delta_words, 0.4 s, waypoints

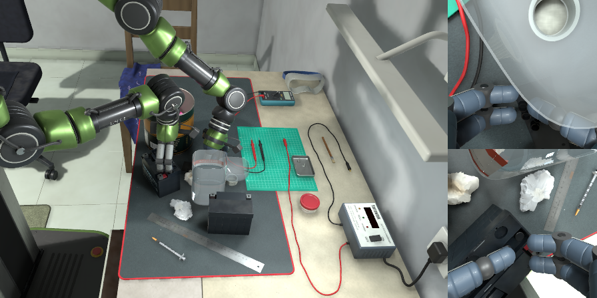R -102 772 749, -1 91 -41, -3 -41 -91, 12, tips 0 -16 129, 12 13 130, -12 13 130. L 31 858 853, 0 100 0, -55 0 -84, 9, tips 0 14 130, 12 -12 131, -12 -12 130. Base. Camera 862, 5 67 74, 100 -7 0

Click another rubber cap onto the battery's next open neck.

R left 1 up 22 away 1 tipaway 0 open 3t500499500i500502500m500502500 L right 0 tipaway 0 close 8t500492500i500508500m500507500 B500500500
